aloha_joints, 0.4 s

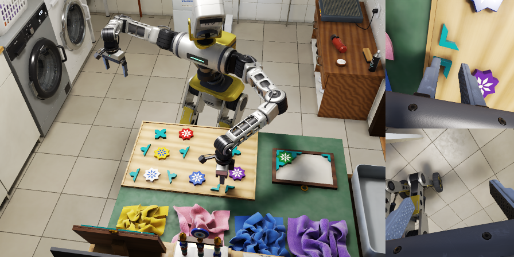R joints 126 94 -101 127 -76 111 -144, 280 -380 193, 0 0 -100, 0 -100 0, 110. L joints 103 55 -113 78 100 -80 -45, 508 371 79, 0 0 -100, -92 -40 0, 28. Torso joints 365. Base. Camera 1380 840 1413, -57 -40 -72, -54 84 -3
[1.802, 0.955, -1.965, 1.364, 1.743, -1.395, -0.793, 0.25, 2.197, 1.644, -1.763, 2.219, -1.334, 1.939, -2.517, 1.00, 0.365, 0.000, 0.000, 0.000]

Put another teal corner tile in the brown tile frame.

[1.802, 0.958, -1.965, 1.367, 1.742, -1.396, -0.793, 0.25, 2.196, 1.638, -1.765, 2.214, -1.334, 1.937, -2.516, 1.00, 0.365, 0.017, -0.001, -0.045]
